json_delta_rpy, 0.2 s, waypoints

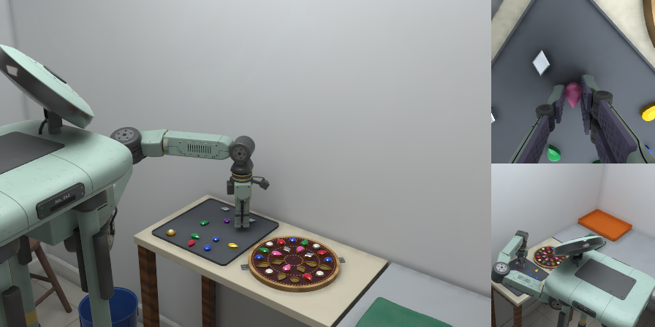R 679 -200 36, 0 0 -100, -82 -57 0, 19. Base. Camera -656 -950 913, 80 44 -41, 49 -87 2

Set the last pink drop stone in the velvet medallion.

{"arm": {"position": {"x": -6.3, "y": -21.9, "z": 19.0}, "rotation": {"roll": 0.0, "pitch": 0.0, "yaw": -2.5}, "grip": 0.14}}
